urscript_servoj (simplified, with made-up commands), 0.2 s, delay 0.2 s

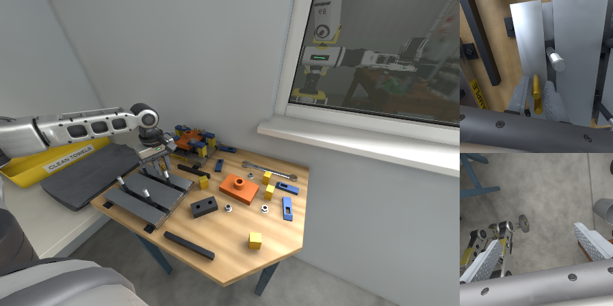R joints 116 101 -93 125 -81 111 -150, 269 -419 206, 0 0 -100, -7 -100 0, 110. L joints 74 82 -82 104 86 -83 -88, 380 430 66, 0 0 -100, -94 34 0, 24. Torso joints 431. Base. Camera 118 37 457, 71 34 -61, 43 -90 0
right: servoj([2.0221, 1.7567, -1.6267, 2.1748, -1.4106, 1.9315, -2.6165])
right: rq_move(0)
left: servoj([1.2963, 1.4395, -1.4344, 1.8096, 1.5040, -1.4494, -1.5407])
left: rq_move(200)
set_torso([0.431])
set_base([0.000, 0.000, 0.0000])

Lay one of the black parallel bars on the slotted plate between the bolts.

right: servoj([2.0286, 1.7553, -1.6356, 2.1734, -1.4127, 1.9307, -2.6167])
left: servoj([1.4552, 1.4133, -1.4772, 1.8019, 1.5491, -1.5574, -1.4814])
